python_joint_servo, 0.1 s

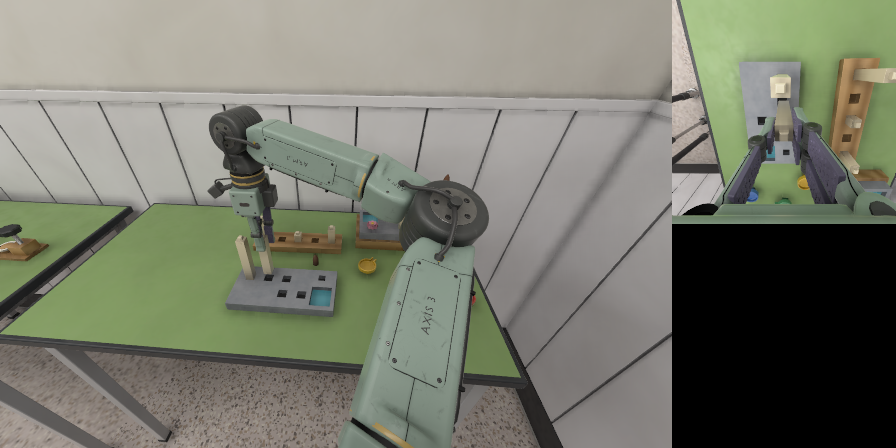R joints 37 106 -77 95 -72 101 -18, 717 114 145, 0 0 -100, 98 -18 0, 19. Torso joints 584. Base. Camera 243 -8 529, 80 -8 -59, -10 -100 0
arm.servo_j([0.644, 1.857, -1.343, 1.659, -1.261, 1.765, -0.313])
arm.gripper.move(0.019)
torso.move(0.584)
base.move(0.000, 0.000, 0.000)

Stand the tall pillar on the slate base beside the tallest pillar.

arm.servo_j([0.646, 1.845, -1.352, 1.675, -1.267, 1.751, -0.303])
arm.gripper.move(0.010)
